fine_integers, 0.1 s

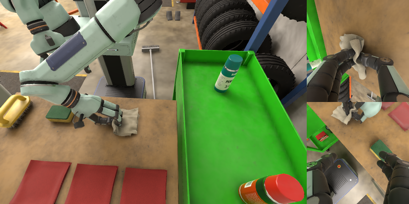R 450 48 927, 32 31 -90, 71 -71 1, 120, tips 0 -73 177, 15 70 178, -15 70 178. L 587 248 824, -8 57 -82, 12 -81 -57, 0, tips 0 8 173, 15 -10 177, -15 -9 176. Camera 872 433 1345, -60 -6 -80, -8 100 -2
44987,4770,92697,-26848,-11134,-6268,12019,0,-7250,17650,1517,7008,17789,-1517,7030,17796,58697,24764,82388,-25274,-1815,599,0,0,766,17300,1517,-960,17657,-1517,-876,17623

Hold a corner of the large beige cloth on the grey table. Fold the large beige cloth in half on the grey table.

44972,4752,92726,-26846,-11130,-6266,12020,0,-7177,17604,1517,7045,17783,-1517,7068,17791,58699,24758,82382,-25283,-1811,594,0,0,-834,16400,1517,540,16957,-1517,524,16923
